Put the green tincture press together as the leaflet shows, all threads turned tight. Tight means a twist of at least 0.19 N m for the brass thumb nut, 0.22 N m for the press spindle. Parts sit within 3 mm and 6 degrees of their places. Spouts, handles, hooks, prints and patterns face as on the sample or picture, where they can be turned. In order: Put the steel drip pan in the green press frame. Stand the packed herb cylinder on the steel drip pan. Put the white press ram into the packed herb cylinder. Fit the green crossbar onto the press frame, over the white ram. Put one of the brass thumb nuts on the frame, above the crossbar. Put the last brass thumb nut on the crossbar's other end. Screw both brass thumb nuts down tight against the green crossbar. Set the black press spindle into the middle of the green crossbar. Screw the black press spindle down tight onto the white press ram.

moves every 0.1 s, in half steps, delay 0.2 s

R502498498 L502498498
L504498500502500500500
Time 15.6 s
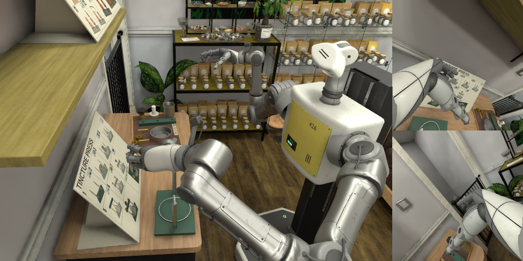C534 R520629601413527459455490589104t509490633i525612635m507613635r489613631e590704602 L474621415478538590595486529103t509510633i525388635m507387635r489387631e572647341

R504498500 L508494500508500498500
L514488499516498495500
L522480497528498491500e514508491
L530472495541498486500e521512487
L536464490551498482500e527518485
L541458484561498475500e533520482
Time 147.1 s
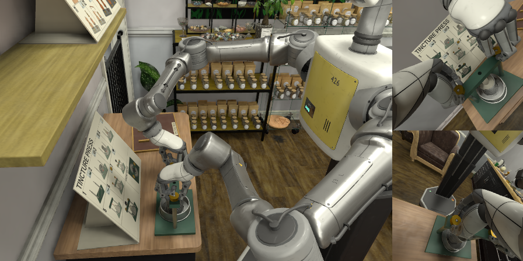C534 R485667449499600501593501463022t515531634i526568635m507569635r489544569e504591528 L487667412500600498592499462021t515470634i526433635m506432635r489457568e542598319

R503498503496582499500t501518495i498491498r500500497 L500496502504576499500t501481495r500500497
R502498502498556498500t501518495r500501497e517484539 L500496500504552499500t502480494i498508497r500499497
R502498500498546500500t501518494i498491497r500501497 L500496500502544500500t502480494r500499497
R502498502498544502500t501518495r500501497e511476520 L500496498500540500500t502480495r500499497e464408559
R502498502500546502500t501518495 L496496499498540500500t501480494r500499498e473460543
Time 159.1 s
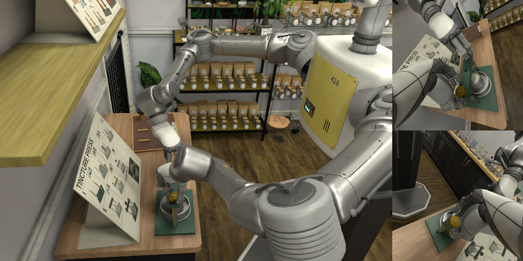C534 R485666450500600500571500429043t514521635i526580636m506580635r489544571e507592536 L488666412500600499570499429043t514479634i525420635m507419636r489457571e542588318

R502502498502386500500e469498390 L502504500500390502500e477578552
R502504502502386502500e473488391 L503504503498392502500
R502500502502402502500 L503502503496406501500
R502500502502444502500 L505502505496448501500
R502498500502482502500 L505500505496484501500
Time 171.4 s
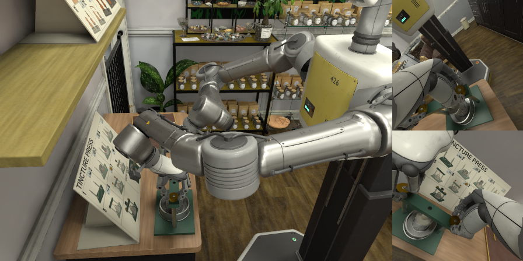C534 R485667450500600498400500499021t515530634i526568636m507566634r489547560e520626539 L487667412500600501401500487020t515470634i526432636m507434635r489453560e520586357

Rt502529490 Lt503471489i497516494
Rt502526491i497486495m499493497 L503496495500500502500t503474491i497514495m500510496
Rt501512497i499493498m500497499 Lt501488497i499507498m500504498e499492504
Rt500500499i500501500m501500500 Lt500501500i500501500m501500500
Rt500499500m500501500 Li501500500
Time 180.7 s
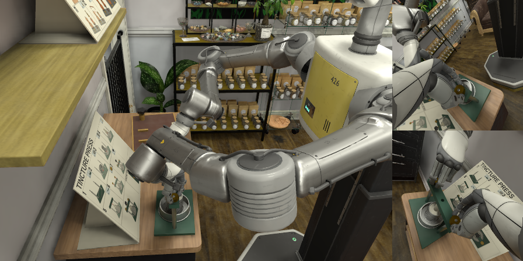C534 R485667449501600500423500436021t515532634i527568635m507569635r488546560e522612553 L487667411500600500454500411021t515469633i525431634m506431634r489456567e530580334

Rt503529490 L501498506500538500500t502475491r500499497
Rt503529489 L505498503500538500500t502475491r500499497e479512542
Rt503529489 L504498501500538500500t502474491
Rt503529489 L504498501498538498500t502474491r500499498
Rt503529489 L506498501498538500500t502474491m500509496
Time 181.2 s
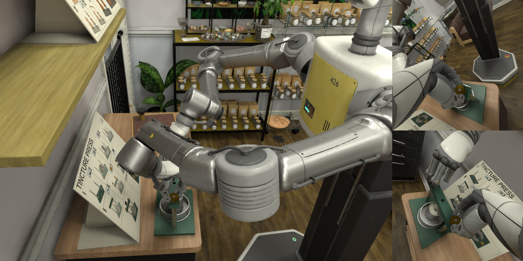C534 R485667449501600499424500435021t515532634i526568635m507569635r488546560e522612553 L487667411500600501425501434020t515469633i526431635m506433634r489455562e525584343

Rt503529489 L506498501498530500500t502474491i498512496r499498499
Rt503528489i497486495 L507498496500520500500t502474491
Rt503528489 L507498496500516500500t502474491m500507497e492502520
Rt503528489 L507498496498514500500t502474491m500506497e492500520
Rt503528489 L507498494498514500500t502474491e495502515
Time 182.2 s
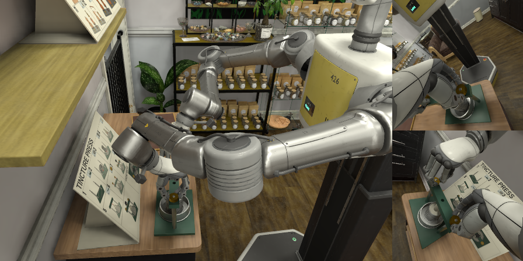C534 R485667449501600499424500435021t516532634i526569635m507569635r488546560e522611553 L487667412500600501405500467019t515469633i525430635m506436633r488453560e521585352

Rt503528490 L506498490498526500500t501475491i499515495
Rt503528490 Lt501476491
Rt503528490 Lt501476491m500502499
Rt503528490 L506498488500502500500t501476491
Rt503528490 Lt501476491
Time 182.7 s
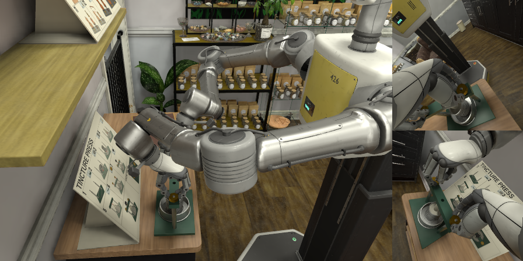C534 R485667449501600499424500435021t516532634i526569635m507569635r488546560e522612553 L487667413500600501401500488018t516468633i524430635m506437633r488453560e520586357

Rt503528490 L503498497500500500500t501476491
Rt503528489 Lt501475491
Rt503528489 Lt500476492
Rt504528489 Lt500476492m500501500
Rt504528489 L503498497500500500500t500476492
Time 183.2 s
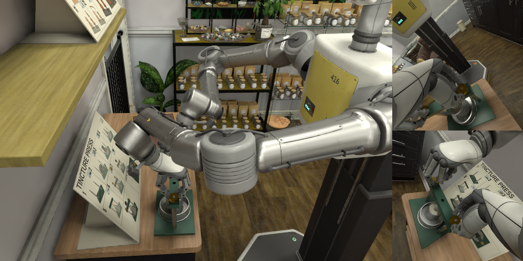C534 R485667449501600499424500435021t516532634i526569635m507569635r488546560e522611553 L487667413500600501401500488017t516467633i524429635m506437633r488453560e520586357

Rt503528490 Lt500476492
Rt503528490 L503498497t500477492
Rt504528490 Lt500477492i499516495
Rt504528489 Lt500474491i499519494m500504499
Rt504528489 L503498497500500500500t500474491
Rt504528489 Lt500474491
Rt504528490 L503498497t500475491m500501500
Rt504528490 Lt500475491i497520494
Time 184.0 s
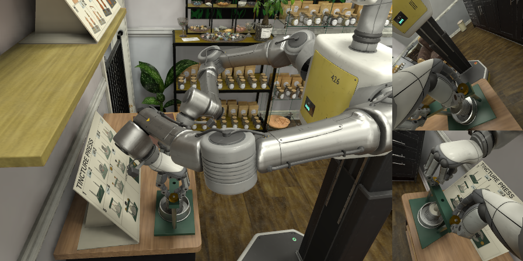C534 R485667449501600499424500436021t516532634i526569635m507569635r488546560e522611553 L487667414501600501401501487015t516466633i526429635m506440632r488453560e520586358

Rt504528490 Lt499483495i498513496
Rt504528490 Lt500496499i500503499
Rt504528489 Lt500501500i500499500m500499500
Rt504528489
Rt504528489 Lt500500499i500499500m500498500
Rt504528490 Lt500500499i500499500m500498500
Rt504528490 Lt500503499i500496499m500495500
Rt504528490 Lt499507500i500493499m500486501r500502504
Rt504528490 Lt498511501i500491500m501479502r501503507
Rt504528490 Lt499507501i500494500m501485502r501503507
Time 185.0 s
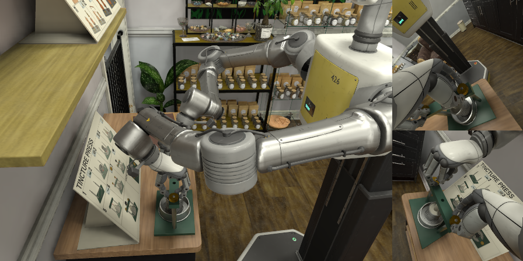C534 R485667449501600499424500436021t516532634i526569635m507569635r488546560e522611553 L487667413500600501401501488026t515472633i526424635m506434633r488453561e520586358

Rt504528489 Li500498501m501494502r500501506
Rt504528489 Li500502500m500500501r500500504
Rt504528490 Li500502500r500500503
Rt504528490
Rt504528490
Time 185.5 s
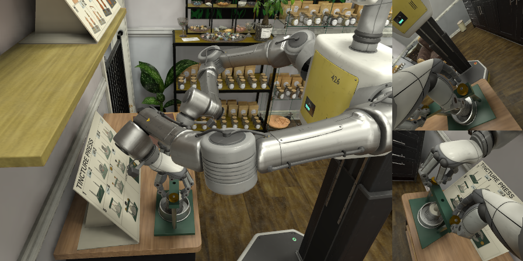C534 R485667449501600499424500436021t516532634i526569635m507569635r488546560e522611553 L487667413500600501401501488042t514479634i526420635m507420635r489456571e520586358

Rt504528490 Lr500500501
Rt504528490
Rt502519494i498491497m499491496 Lt500501500i500499500m500499500
Rt500505499i499498499m500498499
R502494500t500499500i500501500m500501500 L502496500
R502478500 L502486500
R501462506500502500500t500499500i499500500 L503474497
R497454521500506500500i500501500m500501500 L504470491500498500500
R489458535500512500500t499496500i500504500m500504500r500498505 L504476489500492500500
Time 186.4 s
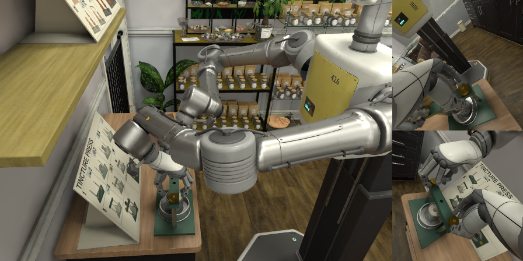C534 R485663450501600499423500436024t515531634i526570635m507570635r488546560e522609554 L487664413500600501401500488044t514479634i526419635m507419635r489456572e520585357

R484468549500518500500t499493500i500508500m500508500r501497507 L502486491500486500500
R481480560502524500500t498490500i499510500m500510500r501497507 L503492493500482498500
R476490575502524500500t498489500i499511500m500511500r501499506 L503496493500480498500
R471496589500522502500t498489500i500511500m500511500r500500504e537472547 L503496493500478500500
R468500595500520502500t499491500i500509500m500509500r500501503 L505496493500478500500
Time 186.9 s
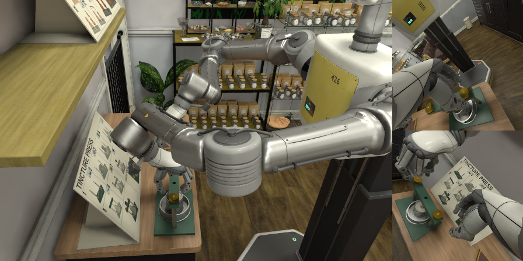C534 R480656462501600500414501449041t514522634i526579635m507579636r489543567e525603561 L487660411501600501403501476044t514479634i526419635m507419635r489456572e521583354

R470502595500518500500t499495500i500505500 L504496491500478498500e507496484
R468504595502518500500r500500501 L502496489500476498500e507494484
R468506595502518500500 L502498489500474498500e510498479
R468506593500518502500 L503500487500470498500e512502473
R470506593500520502500 L503498485500466498500e513500468
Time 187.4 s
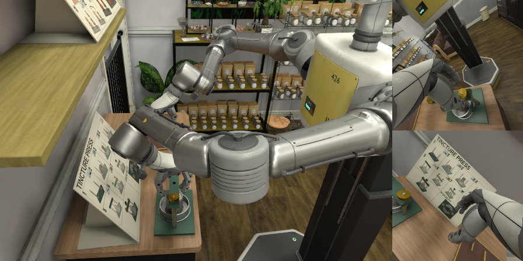C534 R470657492501600500406501467061t512512634i526589635m507590636r489543571e540593576 L487660409502600500412502453044t514479634i526419635m507419635r489456572e523582347

R470506595502520500500 L503498485500462498500e517498465
R469504597502522500500 L502496483500458498500e520496461
R468504595500524502500 L504498481500456498500e521492458
R468510595500524502500 L505502478500456498500e523496458
R466506596502524502500 L501496479500456498500e524492460
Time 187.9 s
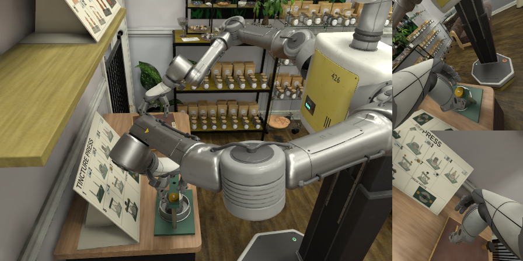C534 R462659516501600500401501485062t512512634i526589635m507590636r489543571e547588582 L487660406504600500432503427044t514479634i526419635m507419635r489456572e527580338

R468508595502526500500 L503498479500454498500e524488460
R470512593500524500500 L504500481500454498500
R470510593502524502500 L504498481500454498500
R470512595502524502500 L504498481500454498500
R470516593502522502500 L504498481500456498500e524476472
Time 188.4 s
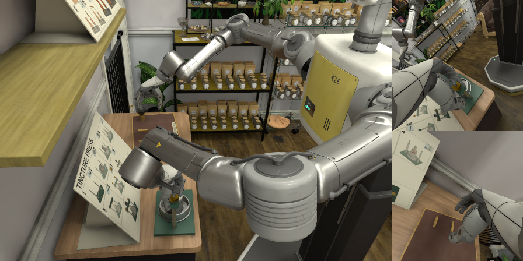C534 R451662546501600499401501510062t512512634i526589635m507590636r489543571e552586585 L488660400506600501474502403044t514479634i526419635m507419635r489456572e536576324

R470520593502522502500 L504498481500456498500e521472477
R469520591502524502500 L502498481498456498500e518472482
R471524589500522502500 L504500481498458498500e514468489
R471526582502520502500 L504498483500464500500
R477528569502518502500 L503498487500470500500
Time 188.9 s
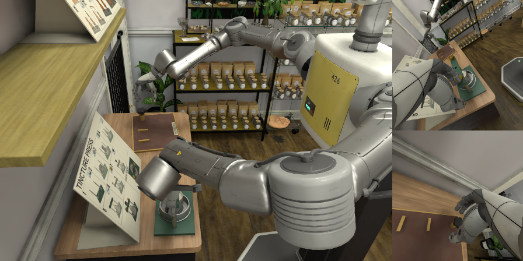C534 R442668572501600499405501531062t512512634i526589635m507590636r489543571e550590583 L488660395508600502517501401044t514479634i526419635m507419635r489456572e542567318

R483528553502514502500 L504498489500476500500
R489526533502510502500 L504500491500482500500
R495520515502506502500e480516486 L503498493500488500500
Re490508492
R502500500
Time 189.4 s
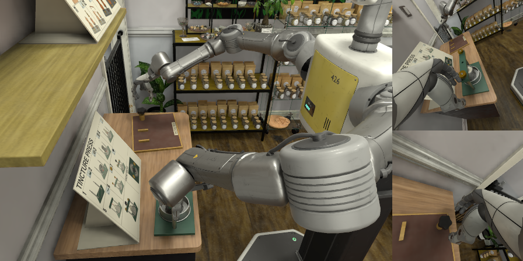C534 R437676585500600500409500542061t512512634i526589635m507590636r489543571e546596580 L488660393508600504537501407044t514479634i526419635m507419635r489456572e544560317

hold
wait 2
L504500499
R503496495
L502500498
L502500498
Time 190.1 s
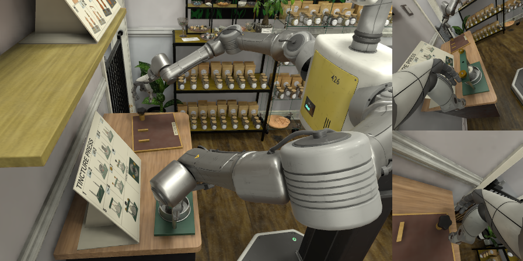C534 R437676585500600500409500542061t512512634i526589635m507590636r489543571e545596580 L488660393508600504537501407044t514479634i526419635m507419635r489456572e544560317

hold
hold
R497508497
R490522494
R486534493
R488542494500500500500
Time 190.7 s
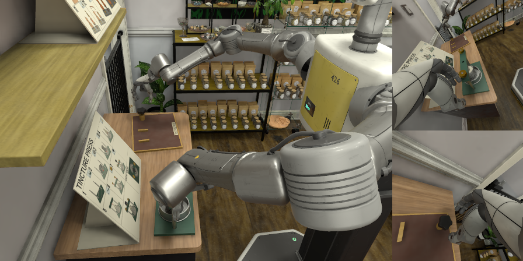C534 R437678585500600500409500542061t512512634i526589635m507590636r489543571e544598578 L488660393508600504537501407044t514479634i526419635m507419635r489456572e544560317

R494540493
R499532496
R502524500
R503520497
R504510499
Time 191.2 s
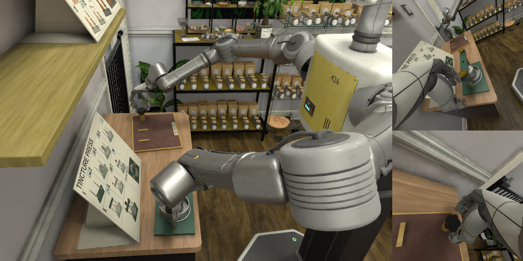C534 R434689584501600500409501542061t512512634i526589635m507590636r489543571e541606574 L488660393508600504537501407044t514479634i526419635m507419635r489456572e544560317

hold
R502496498
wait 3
Rt501504500i500497500m500496500
Rt501507500i500493500m500493500
Rt502510500i500490500m500490500
Rt502511500i500489500m500489500
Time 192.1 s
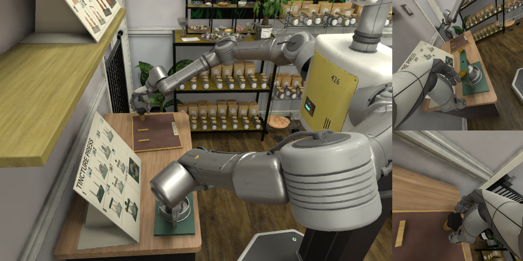C534 R434691584500600500409500542058t513514634i526588635m507588636r489543571e541607573 L488660393508600504537501407044t514479634i526419635m507419635r489456572e544560317

Rt500500499i500499500m500499500
Rt500505499i500497499m499497499r500500499
Rt501513498i499494499m499495498r500500497
Rt502522496i499489498m499489497
R503486497t501520495r500500497 L504500499500498500500
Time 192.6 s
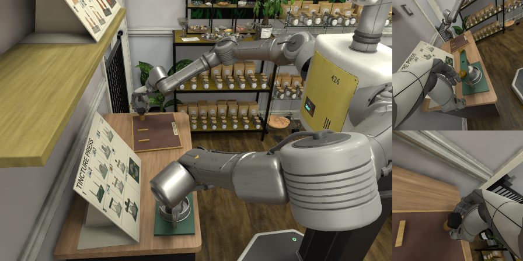C534 R434691584500600500409500542041t514522634i526579635m507579635r489543571e541607573 L488660393508600504537501407044t514479634i526419635m507419635r489456572e544560317

R503470497t501520495i499488498m500489497r500500497 L504502499502494500500
R504450499t501520495r500500497 L504502499505490497500
R506434499t501520495r500500497e503458514 L505504497507488496500
R520428496500494500500t501520495r500501497 L505506497508484498500
R541432491500482500500t501520495r500501497 L505508497510482498500
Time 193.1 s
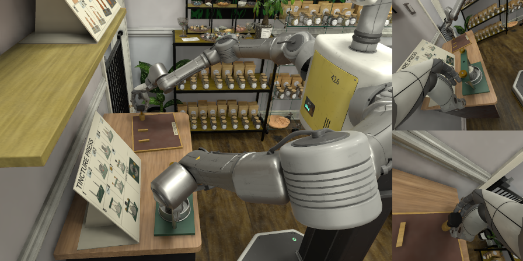C534 R434684584500600500409500542037t514524634i526578635m506577635r489543566e542601577 L488661393509599507542502409044t514479634i526419635m507419635r489456572e544560317

R561436488498472500500t501520495i498488497r500501497 L506508499511480495500
R577434487498464498500t501520495 L508510500511476495500
R587432485500460498500t501520495r500501498 L508512500513474495500
R590434482500458498500t501520495 L506512499515474495500
R588438474498456498500t501521495r500502499 L506514499515474495500
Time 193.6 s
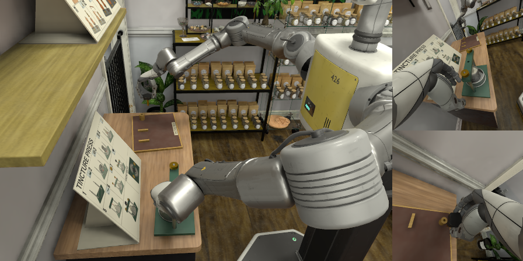C534 R448666581500600501402500520037t514524634i526578635m506577635r489545562e559581588 L489664393511598519559509420044t514479634i526419635m507419635r489456572e543556319

R586444462498452498500t501521495 L507514496515472495500
R579456449498450498500t501521495 L507512496515472495500e486498518
R569470433498448498500t501521495 L507514496513472495500e490504510
R559488417500448498500t501521495 L505514497513472495500e490512508
R548506405500450498500t500521495 L506514499515472493500
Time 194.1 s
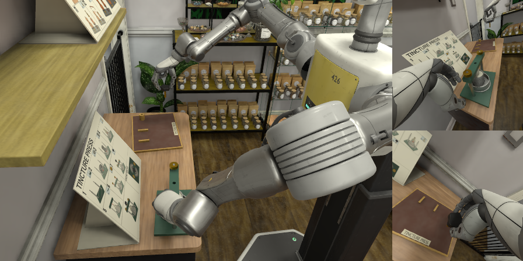C534 R470652571500600501403500477037t514524634i526577635m506577635r489547560e573560591 L490667393509593536579515440044t514479634i526419635m507419635r489456572e540554323

R535520400498452498500t500521495 L506514499515472493500
R524530396498456498500t500521495 L508514498515472495500
R519534393498460498500t500521495 L508514498515472495500
R517534394500460500500t500521495 L508514498515472495500
R517528396500460500500t500521495e451546491 L510514498513472493500
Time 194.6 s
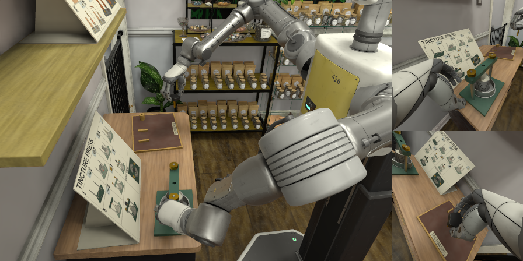C534 R480656546500600500422500437037t514524634i526577635m506577635r489547560e570564590 L491671394503586550593517466044t514479634i526419635m507419635r489456572e539559323

R519522393498460500500t500521495m501491498e446544486 L508512500513474493500
R521514393498458500500t500521495 L506512501513474495500
R528506395500456500500t500521495 L506510501513476495500
R530496397500452500500t500521495 L509510502513476495500
R532486396498450498500t500521495 L507510503513476495500
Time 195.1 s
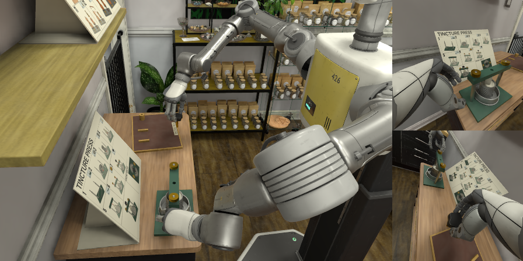C534 R485663517500600500453500412037t514524634i526577635m507577635r489547560e557575587 L492675394493579560599513493044t514479634i526419635m507419635r489456572e538565323

R535480400500450498500t500521495 L504510501513478495500
R537472401500448500500t500521495 L504508501513478495500
R538464403500450500500t500521495 L507508503511478495500
R538460405500456498500t500521495e435514455 L505508503512478497500
R536460404498456498500t500521495e428512444 L505508503512478497500
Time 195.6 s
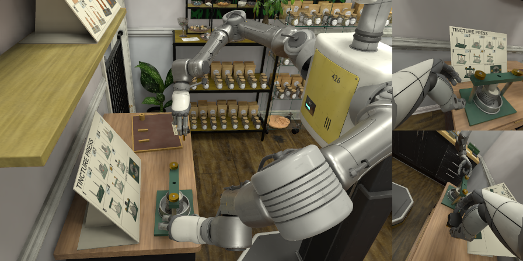C534 R494658489500600500499500400037t514524634i526577635m507577635r489547560e542583579 L493678395483572567598508517044t514479634i526419635m507419635r489456572e538572322

R529464401500454498500t500521495 L505508503511478495500
R518468400500452498500t500521495 L503510505511480495500
R507476404500450500500t500521495 L502512510509484496500
R494484409500450500500t500521495 L500516516505488497500
R483492414500450498500t500521495 L496518526
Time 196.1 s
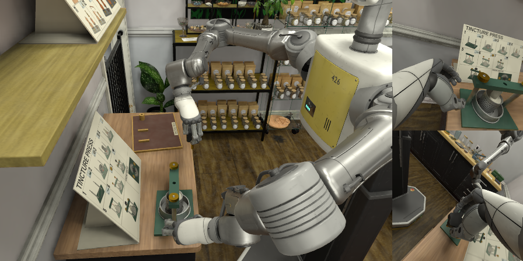C534 R501649463500600500543500410037t514524634i526577635m507577635r489547560e521588560 L493680397472565570593501536044t514479634i526419635m507419635r489456572e538579322

R469502419500450498500t500521495 L492518530
R457508419498452500500t500521495e442516372 L492514528e479518527
R454512424498456502500t500521495 L491508525e479510533
R458514434500462502500t500521495 L494506520e479504533
R471516451500474502500t500521495 L496504517e479498533
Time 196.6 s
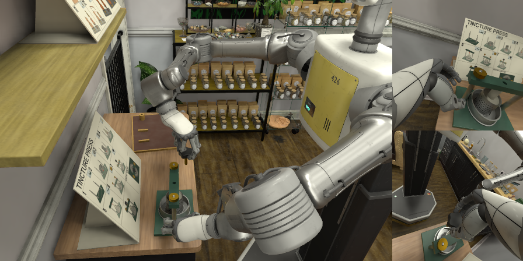C534 R492650439501600500580499440037t514524634i526577635m507577635r489547560e504593527 L490685404470565570592499540044t514479634i526419635m507419635r489456572e533585329

R484520473500486502500t500521495 L497502515e476490538
R494518491500494502500t500521495 L499500513e480490531
Rt500521495 Le488496521
R500498502498500502500t500521495
Rt500521495
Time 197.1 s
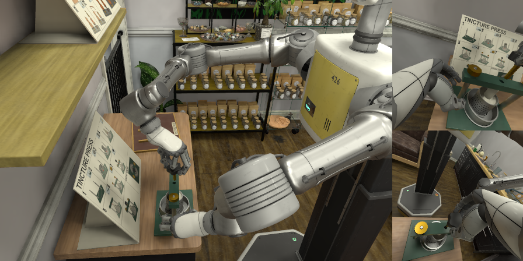C534 R486655430501600501590499455037t514524634i526577635m507577635r489547560e501595514 L489686407470565570592499540044t514479634i526419635m507419635r489456572e528583337

Rt500521495
Rt500521495
Rt500521495
R501500504t500521495 L500498502e494498512
Rt500521495 Le494498512
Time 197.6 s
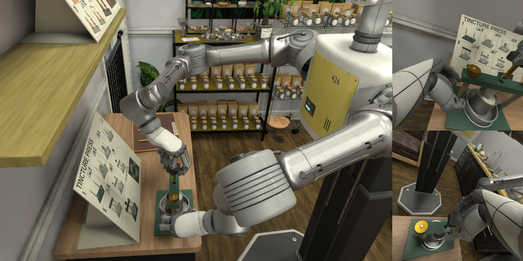C534 R486655430500600500590500455037t514524634i526577635m507577635r489547560e501595514 L489686407470565570592499540044t514479634i526419635m507419635r489456572e528583337

R503498503t500521495 L500496502
Rt500521495
Rt500521495
R502500500t500521495
R502504500t500521495 L501500504500500502500e492498512
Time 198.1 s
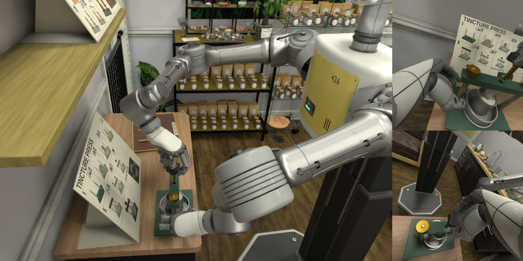C534 R486655430500600500589500455037t514524634i526577635m507577635r489547560e501595515 L489686408470565570592499540044t514479634i526419635m507419635r489456572e527582338

R504506499t500521495 L500502508e488498521
R504508499t500521495 L498502511e487498525
R504508501t500521495 L498502509e486494528
R504510501t500521495 L500502508e480488546
R502508502t500521495 L498500509500500502500e477484552
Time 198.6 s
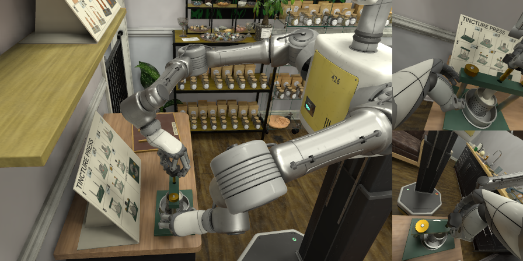C534 R486657430500600500589500455037t514524634i526577635m507577635r489547560e502597514 L488687409470564570592500540044t514479634i526419635m507419635r489456572e525581343

R502504502t500521495 Le485492534
Rt500521494
R502498502t500521495i498489498 L504498499e502502491
Rt500521495
Rt500521495
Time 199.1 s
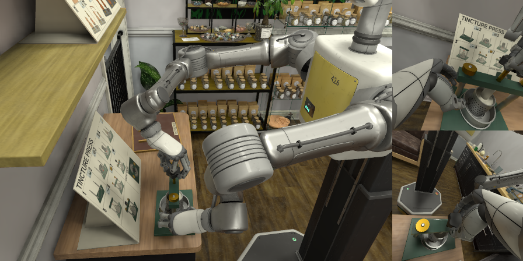C534 R486658430500600500589500455037t514524634i526577635m507577635r489547560e502597514 L488687410469564571592500540044t514479634i526419635m507419635r489456572e522579350

Rt500521494
Rt500521494
Rt500521494
R502498502500524502500t500521494 Lt500497500i500503500m500504500
R502500500502568502500t500521495 Lt501496500i500504500m500505500
R500500502500596502500t500521495e520498582 Li500504500m500505500
R498500502498606502500t500521495 Lt501496500i500504500m500505500
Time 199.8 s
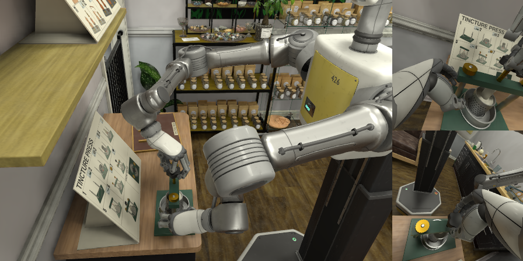C534 R486658430500600501582500443037t514524634i526577635m507577635r489547560e503598520 L488687410469564571592500540041t514478634i526420635m507421635r489456572e522580349

R498500502500606502500t500521495 Li500504500m500505500
R500500502500602500500t500521495e532532562 Lt500497500i500504500m500505500
R498500502498602500500t500521495e540572548 Lt500497500i500504500m500505500
R498500502498604502500t500521494 Lt500497500i500504500m500505500
R500500502498606502500t500521494 Lt500497500i500504500m500505500
